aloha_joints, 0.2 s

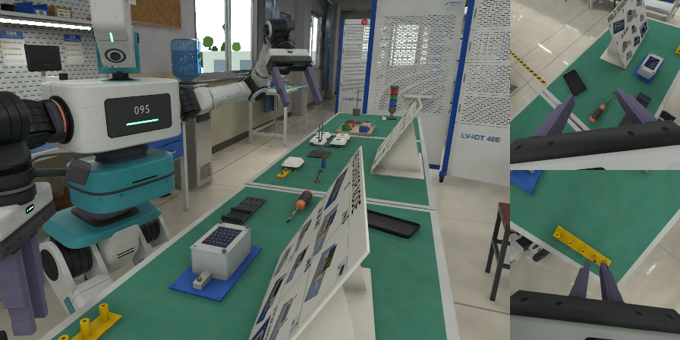R joints 121 64 -119 84 -77 91 -24, 480 -449 100, 1 0 -100, 65 -76 1, 22. L joints 117 80 -72 112 -72 89 9, 441 323 311, 56 -32 -76, -50 -87 0, 94. Torso joints 255. Base. Camera 959 -608 427, -57 77 -29, 81 59 1
[2.035, 1.401, -1.254, 1.952, -1.264, 1.548, 0.154, 0.74, 2.111, 1.121, -2.073, 1.458, -1.352, 1.582, -0.427, 0.17, 0.255, 0.000, 0.000, 0.000]

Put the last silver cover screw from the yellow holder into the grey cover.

[2.035, 1.401, -1.254, 1.952, -1.264, 1.548, 0.154, 0.74, 2.085, 1.128, -2.077, 1.469, -1.363, 1.551, -0.422, 0.17, 0.255, 0.000, 0.000, 0.000]
